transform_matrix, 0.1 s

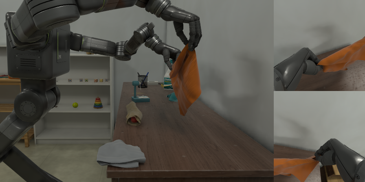R 569 -286 1121, 28 10 -96, 91 -33 23, 0, tips 15 43 124, 25 50 126, 4 48 126, -13 47 121, -28 49 109. L 566 -73 1024, 12 -42 -90, -99 -5 -11, 0, tips 13 -42 124, 18 -52 126, 3 -48 125, -13 -47 122, -27 -49 110. Base. Camera 374 -993 1108, 4 98 -18, 100 -3 1
right matrix: 0.297 0.914 0.277 0.569 0.937 -0.335 0.100 -0.286 0.184 0.230 -0.956 1.121; gripper: 0.000; thumb: 0.015 0.043 0.124; index: 0.025 0.050 0.126; middle: 0.004 0.048 0.126; ring: -0.013 0.047 0.121; little: -0.028 0.049 0.109
left matrix: -0.001 -0.993 0.118 0.566 -0.906 -0.049 -0.421 -0.073 0.423 -0.108 -0.900 1.024; gripper: 0.000; thumb: 0.013 -0.042 0.124; index: 0.018 -0.052 0.126; middle: 0.003 -0.048 0.125; ring: -0.013 -0.047 0.122; little: -0.027 -0.049 0.110
base: 0.000 0.000 0.000

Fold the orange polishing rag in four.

right matrix: 0.205 0.941 0.270 0.570 0.950 -0.258 0.177 -0.289 0.236 0.220 -0.947 1.106; thumb: 0.017 0.062 0.116; index: 0.020 0.037 0.120; middle: 0.005 0.043 0.122; ring: -0.013 0.047 0.122
left matrix: -0.015 -0.992 0.128 0.567 -0.946 -0.028 -0.324 -0.057 0.325 -0.126 -0.937 1.047; thumb: 0.018 -0.062 0.115; index: 0.019 -0.037 0.120; middle: 0.004 -0.044 0.123; little: -0.027 -0.050 0.110
